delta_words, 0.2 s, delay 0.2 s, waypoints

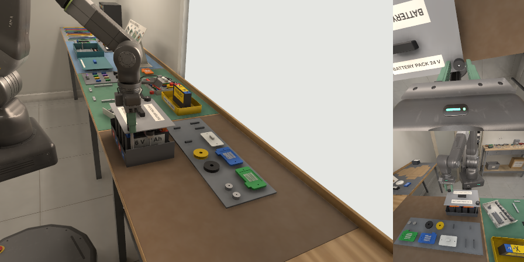R -178 432 798, 0 100 0, 36 0 -93, 37. Base. Camera 1433, 4 48 88, 100 -8 0

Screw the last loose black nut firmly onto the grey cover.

R up 1 ccw 44 B500500500
